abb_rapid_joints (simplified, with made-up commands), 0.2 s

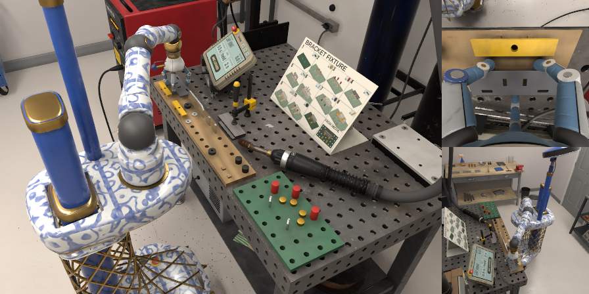R joints -71 68 -33 51 33 69 -15, 396 529 35, -1 0 -100, 52 85 -1, 78, tips 0 -47 146, 38 21 147, -43 24 147. Torso joints 569. Base. Camera -161 -922 1031, 36 66 -66, 88 -47 0
MoveAbsJ [-70.7,68.1,-33.0,50.8,33.1,68.9,-14.7], v10, fine, tool0;
g_MoveTo 77.5;
Set_thumb [0.0,-47.4,146.4];
Set_index [38.5,20.8,147.2];
Set_middle [-42.8,24.2,146.8];
Set_torso [568.7];
Set_base [0.0,0.0,0.0];

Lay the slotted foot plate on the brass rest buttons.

g_MoveTo 73.1;
Set_thumb [0.0,-47.8,146.4];
Set_index [33.1,19.1,146.2];
Set_middle [-42.1,23.5,146.8];
